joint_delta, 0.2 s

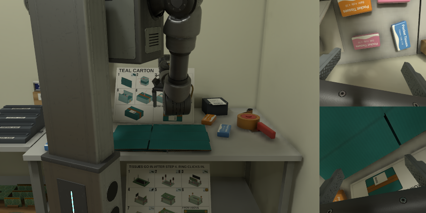R joints 15 -7 -28 98 2 -115 27, 453 -57 121, 0 0 -100, 0 100 0, 110. L joints 94 50 -113 96 -71 1 135, 514 398 224, 0 0 -100, 0 100 0, 110. Torso joints 873. Base. Camera -747 -532 517, 88 37 -30, 39 -92 -1

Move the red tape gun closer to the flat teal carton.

R500562491517402554421460 L500498500501499499503500 B500500500
